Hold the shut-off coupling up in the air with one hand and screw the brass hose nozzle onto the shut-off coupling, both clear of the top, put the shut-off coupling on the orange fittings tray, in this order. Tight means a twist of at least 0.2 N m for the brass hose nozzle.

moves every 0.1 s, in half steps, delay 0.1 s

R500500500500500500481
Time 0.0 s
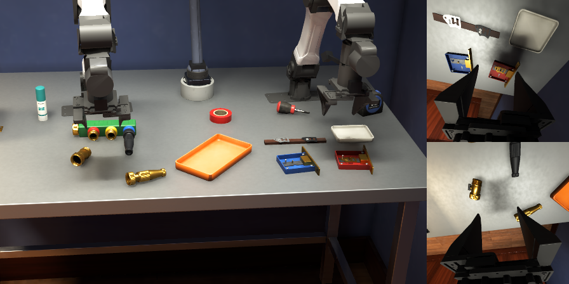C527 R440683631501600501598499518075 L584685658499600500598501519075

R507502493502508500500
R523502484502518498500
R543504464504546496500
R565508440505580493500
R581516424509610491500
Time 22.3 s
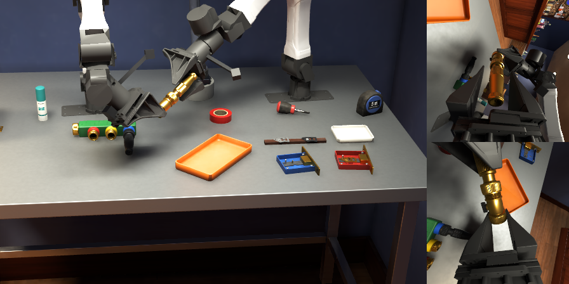C527 R474681645567574506555456429031 L483671653440544433482411458054

L490524519638404642500
L487512515638404644500
L483498516637404648500
L477484514635408652500
L475468510631410658500
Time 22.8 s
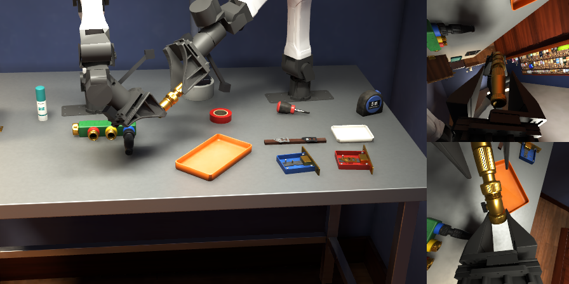C527 R474681645567574506555456429031 L483672654440545433561470426054

L477460508630410661500
L480454506630410661500
L484452503628410661500
L490454503630412661500
L492456501630410661500
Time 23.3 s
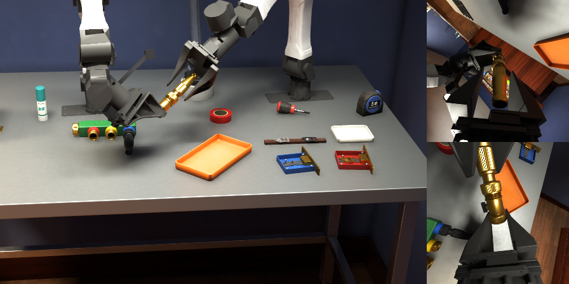C527 R474681645567574506555456429031 L482671654440543432570570482054

L494456497625412657500
L500460496610420638500
L504468496585436609460
L508484501537472549460
L509502507489512485460
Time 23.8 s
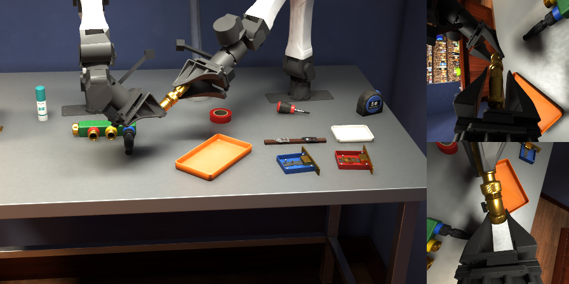C527 R474681645567574506555456429031 L482671654441544432510587547024

L513514509447544433500
L515522507416568393500
L518522502397582369500
L520522498386590354500
L522518494379594347500
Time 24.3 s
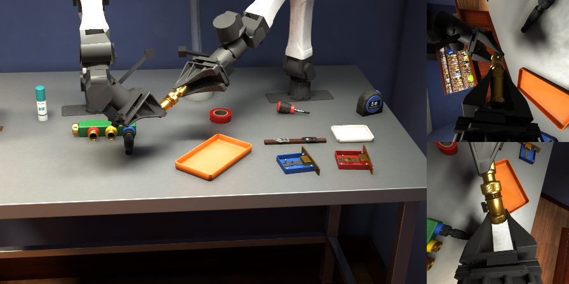C527 R475680645567574506554457428031 L482671654440543432545588517024

L523516488375594345500
L521510484373594343500
L518506480371594343500
L514500479369592344500
L508494477367592346500
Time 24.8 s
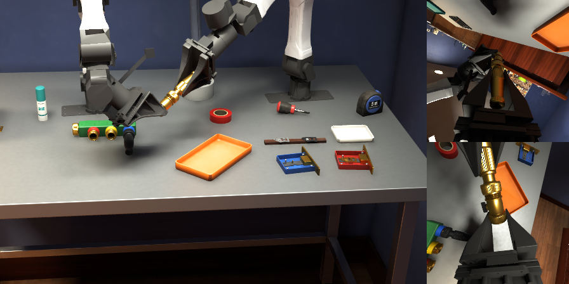C527 R475680645568573506553457427031 L483671654440544433580524444024

L504488476365592346500
L500484478365592348500
L494478480363592348500
L491476485361594350500
L491482493361596352500
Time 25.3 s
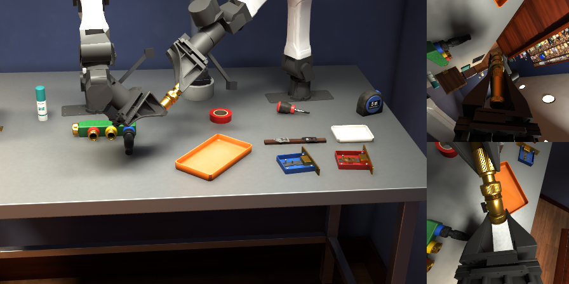C527 R475680645568573506554456428031 L484671654441545433528433431024

L490488499366594356500
L490490503391576384500
hold
R511476505 L492490505449534447500
hold
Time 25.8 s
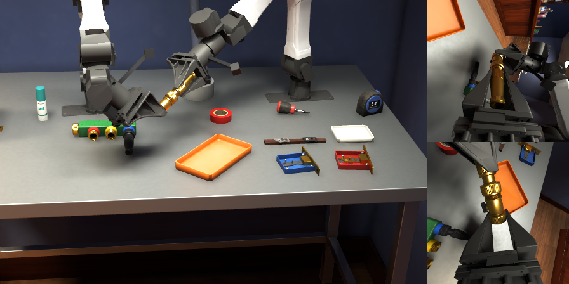C527 R475680645567574506555455429031 L484671653440543432456412483024

hold
L499512508522482518530
L503528512555454549500
L500532516588432584500
L494534517611418610500
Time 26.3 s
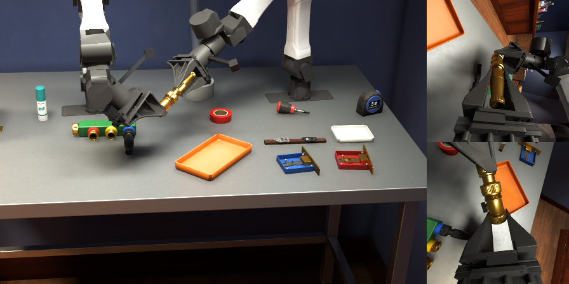C527 R475680645567574506555456429031 L484670653441544432455412483024

L490530517624410625500
L490528517629404634500
R510476503 L490520517632402640500
L488512517632402644500
L487504515633402648500
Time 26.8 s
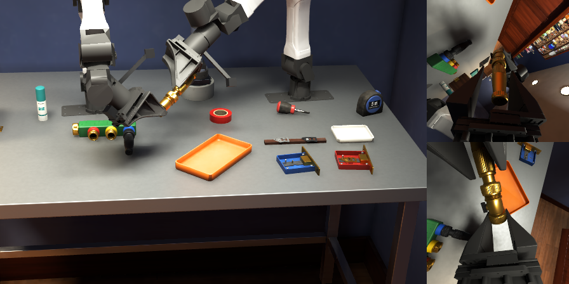C527 R475680645567574507555456428031 L483671654442545432528433431054

L486496517631404650500
L481480514629406657500
L479464510628408661500
L480452506626408663500
L482448504624408663500
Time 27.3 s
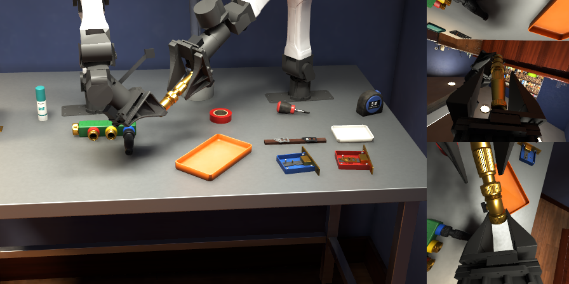C527 R475680645567574507554457428031 L482672654442546432581522446054

L486450501624408663500
L488452499624408663500
L493456495624408663500
L499456490617408658500
L503464494594424628500
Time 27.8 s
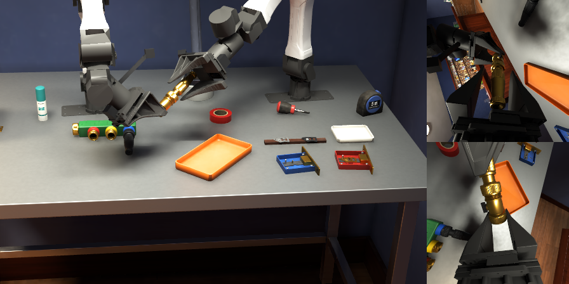C527 R475680645567574507554457428031 L482670654442544431544588519054

L506474497562448587460
L508488503516486525460
L509504509473524464460
L511516511438554417475
L513524511412576382500
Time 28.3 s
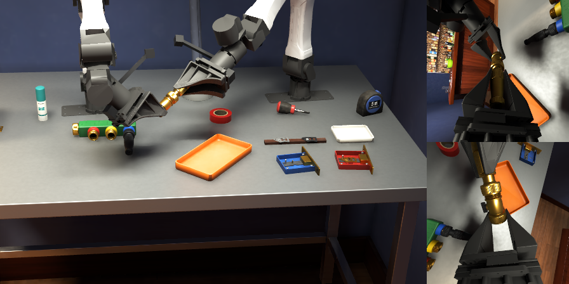C527 R475680645567574507555457428031 L482670654443544431508587549024

L515524507396588361500
L518522502389594350500
L522520496383596344500
L521518490381596343500
L519514486378596341500
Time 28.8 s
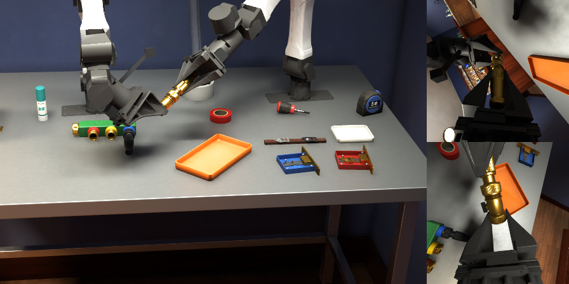C527 R475680645568573507553457427031 L483670655442544431574564479024

L516508482376596341500
L514502479372594341500
L510496477371594343500
L506492475369594344500
L500486478369592344500
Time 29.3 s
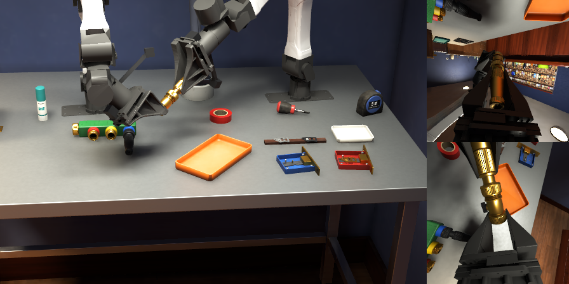C527 R475680646568573507554456428031 L483671655442544432569483430024

L496480478367592346500
L493476485365594348500
L491482491365596350500
L492488499370596356500
L492490501395578383500
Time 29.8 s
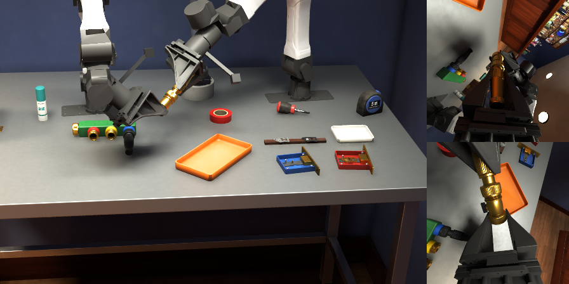C527 R475680645568573507555455430031 L484670654442545432492414449024

L492488503422556415500
hold
hold
L501508508513486511530
L505524512549456548500
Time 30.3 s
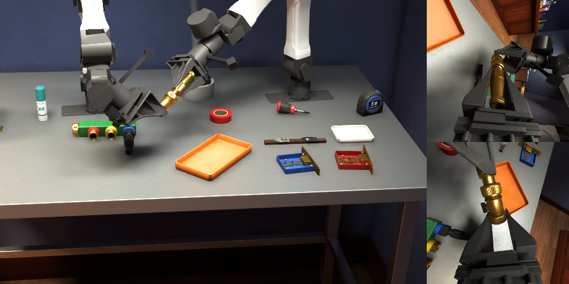C527 R475680645568573506556455430031 L483670653442545432447416489024

L501530514582432583500
L495528513605416611500
L491520511617406630500
L489516513622400639500
L490514517626400645500
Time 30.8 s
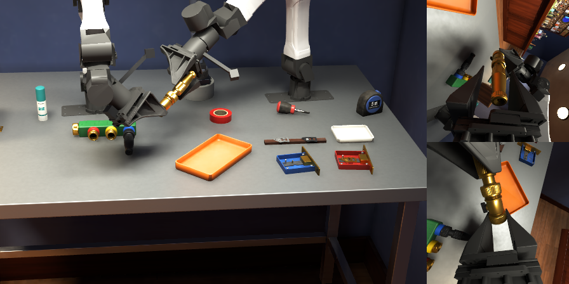C527 R475680645568573506554456429031 L482670654443545431502417444054

L490508517629400649500
L487502515629402651500
L485494515627404655500
L481480514626406659500
L477462508622406663500
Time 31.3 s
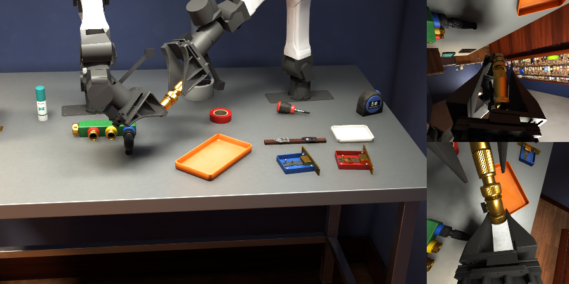C527 R475680645568573506554456428031 L482673654444546431574491434054

L478452506622406665500
L482448504620406665500
L486452501620408665500
L490456497620408665500
L493456493620406665500
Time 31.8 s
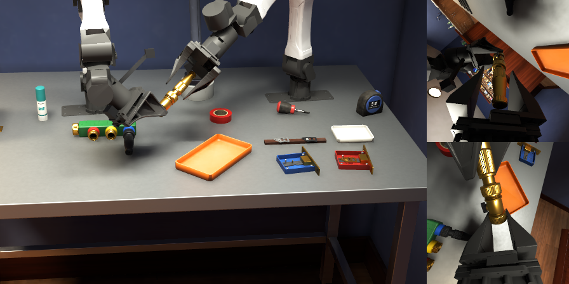C527 R475680645568573506554456428031 L482670654444544430570570488054

L499458490614408660500
L501462492591424630500
L506472497561448589460
L508488503516488525460
L509502511475526464460
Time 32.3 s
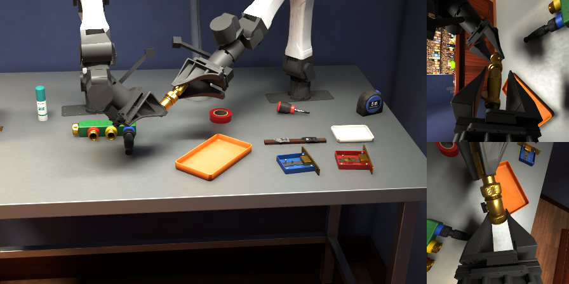C527 R475680645568573506554456428031 L481671654444545430507586550034

L511516513442556415476
L513524511416576379500
L517524506400588359500
L520524502393596347500
L522522496387598342500
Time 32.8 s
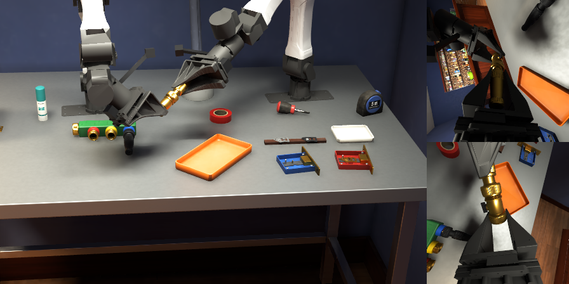C527 R475680645568573507554457428031 L482670655444544430546587518024

L521518490382598338500
L521514486380598337500
L518508482378596337500
L514500479376594339500
L510494477374594341500
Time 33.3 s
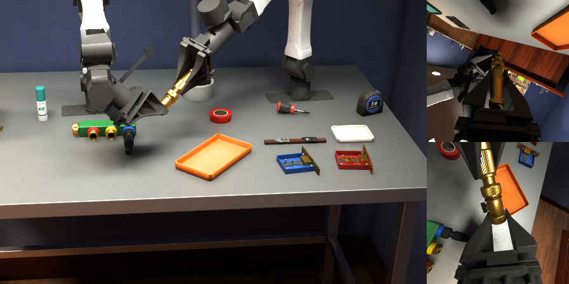C527 R475680646569572507554456428031 L483671655443545431582521446024

L506490475372594341500
L502484476371594343500
L496478478369594344500
L493474485367596346500
L491480493367598348500
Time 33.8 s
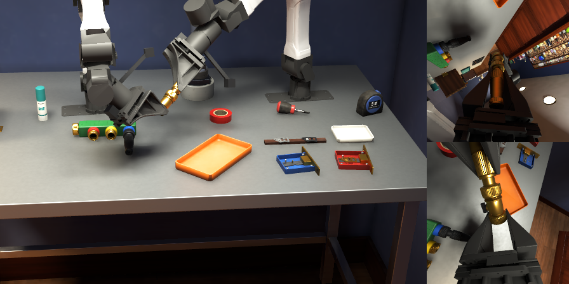C527 R475680645569572507555454430031 L483671654444546432527432432024

L492486499374596353500
L490488503396578381500
hold
hold
hold
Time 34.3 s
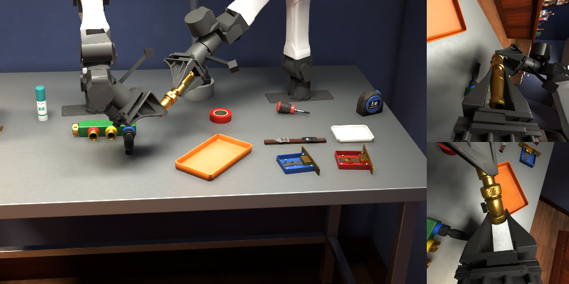C527 R475680645568573506556454431031 L483670653444545431453414482024

L499506510513486511530
L503522512549456548500
L499530514578432583500
L495528513601416611500
L491522509613404630500
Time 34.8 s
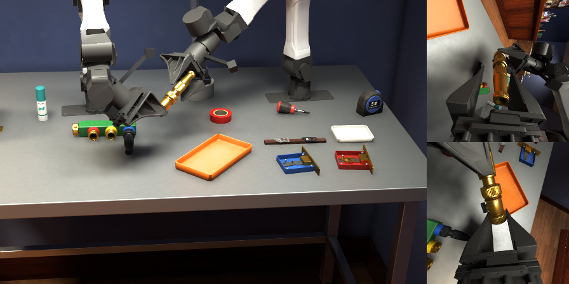C527 R475680645568573506555456429031 L483671654445547431462412471054

L491522513620400639500
L489516515622400647500
L489508515625400651500
L489502515625400653500
L485494515625402657500
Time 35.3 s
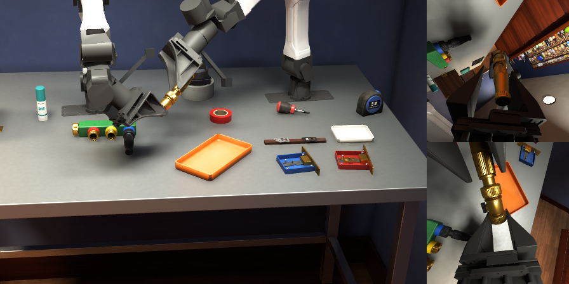C527 R475680645568573506554456429031 L482671654445546430545445429054

L479478514622404661500
L475460508618404666500
L476448504616404668500
L480446504616404668500
L486452501616406668500
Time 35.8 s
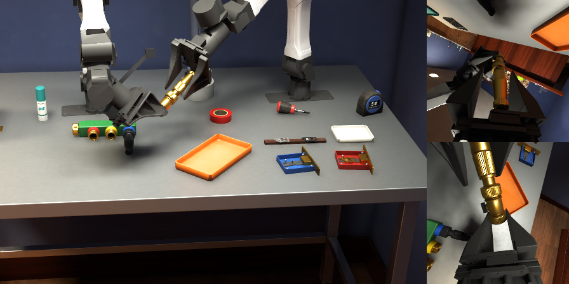C527 R475680645568573506554456429031 L481671654445546430583538460054

L492456497618406666500
L495458494616404668500
L499458490612406662500
L503464494589422632500
L506474497559446591460
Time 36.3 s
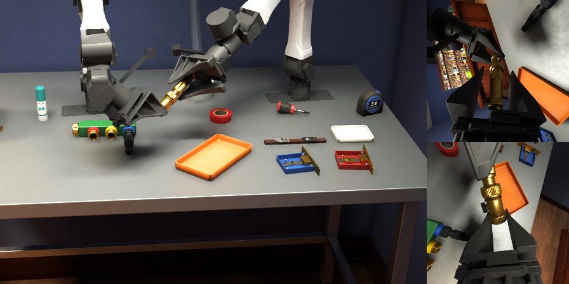C527 R475680645568573506554456429031 L481671654446546429531589534054

L508488503519486528460
L509502509479522470460
L511516511448552421475
L511522511425572389500
L515522507411584368500
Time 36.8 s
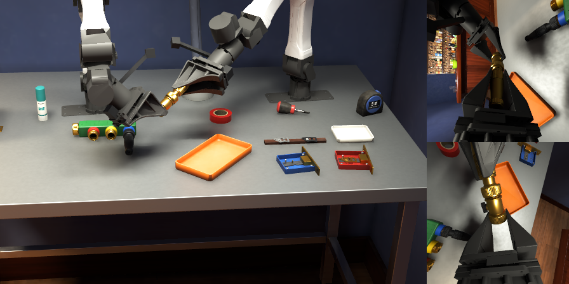C527 R475680645567573507555456428031 L481670654446545429517589543024

L516522502404590356500
L518520498400592351500
L520520494397592349500
L519516490393592347500
L517510486391592348500
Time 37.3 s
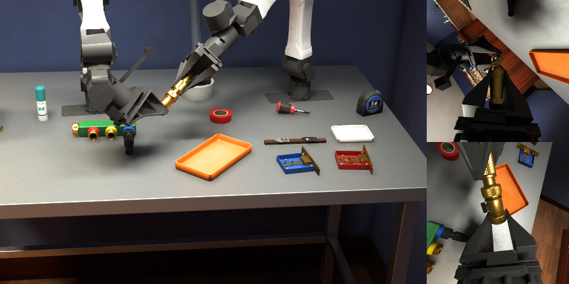C527 R475679645569572507553457428031 L482670655445546430576562480024

L514504483389590350500
L510498479387588350500
L506494477386588352500
L504492478386588352500
L500486480384588352500
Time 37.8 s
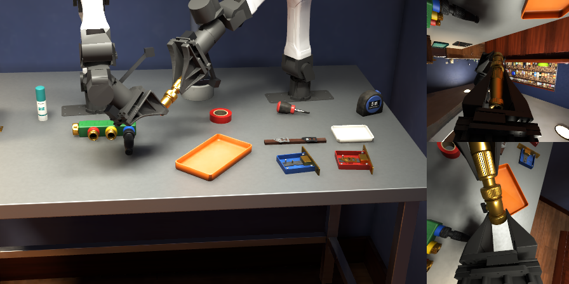C527 R475680646569572507555455430031 L483671655445546430569478431024

L496482480382588354500
L493476485380590357500
L489470489380588361500
L487472493390580374500
L488474497405570392500
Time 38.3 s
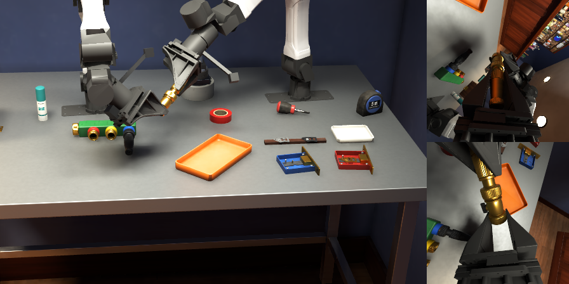C527 R475680645568573506556453432031 L483671654445547431495415447024

L488482501428554420500
L492490505451538444500
hold
hold
hold
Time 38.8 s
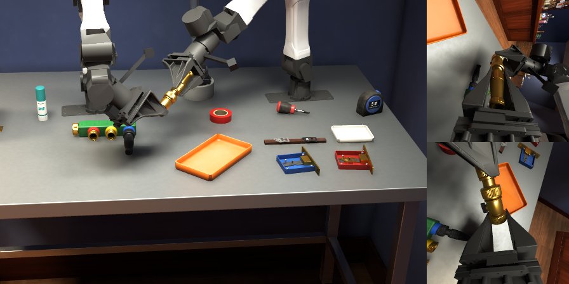C527 R475680645568573506556453432031 L483670653446546429454414479024

L491494509489510489540
L491494511491510491540
L493494509493508495530
L497496506
hold
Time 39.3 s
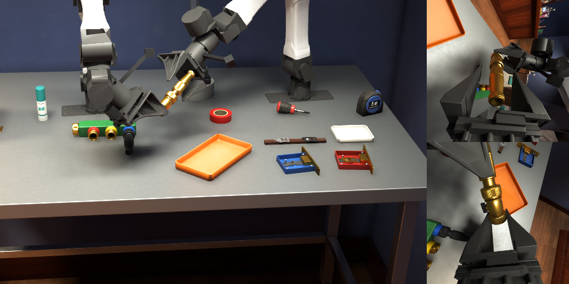C527 R475680645568573506554455429031 L482670653446546429449416485065

hold
L505492512
L514484525
L531470547
L549450574
R510480501 L567434594
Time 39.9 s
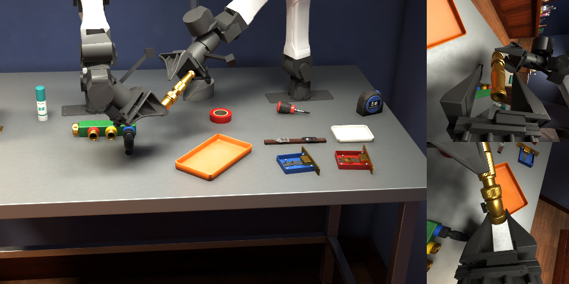C527 R475680645568573506554455429031 L484669655446546430448416486065

R520482494504500496500 L580428605
R535488485503496506500 L584442599500496498500
R555498471502492520500 L576468583
R576510457500486538500 L564496560
R587524448497484557500
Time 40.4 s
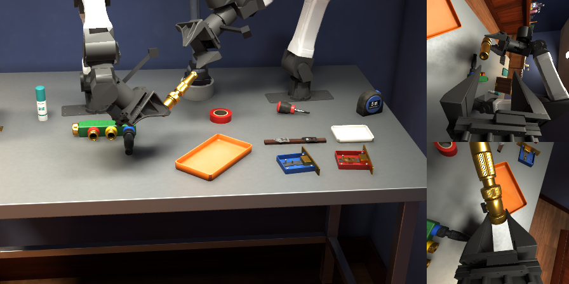C527 R478680643566575507557457431031 L493654671441539430453412491065

R589536445493486571500
R583546446489490579500 L525526510
R572554451486494582500
R558562456483498580500
R537566468485502570500
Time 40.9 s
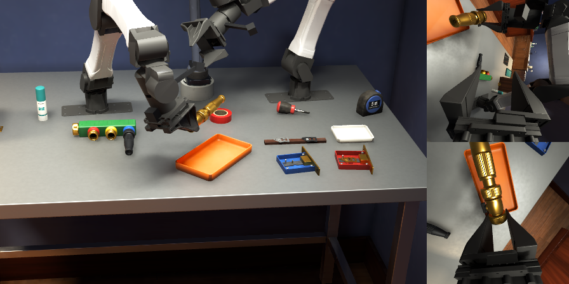C527 R496685632537593504577472442031 L496655674444543429449415488065

R516566480489504557500
R497558492494506541500
R488546499
R490530501
R494516501
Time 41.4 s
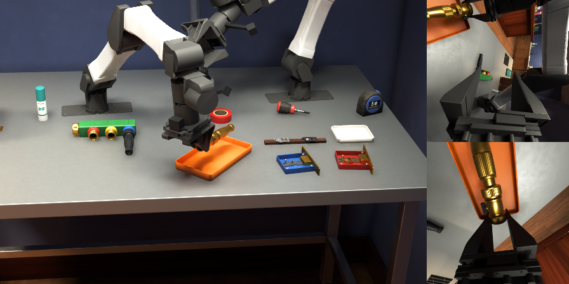C527 R500696628510599497582490444031 L496655674444543429449415488065

R496512504502504504500
R500506504
R504502504502502500500
R504500504
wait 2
R513508509506500495500
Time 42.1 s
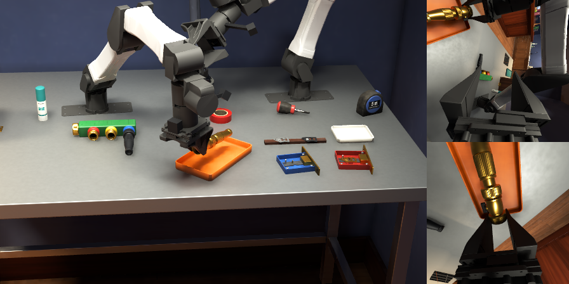C527 R499697628507600497582492443031 L496655674444543429449415488065

R517516512507498493500
R519532512511498491500
R517548514513496489500
R516560517
R513566515513496491500
R511562511510496495500
R509552507
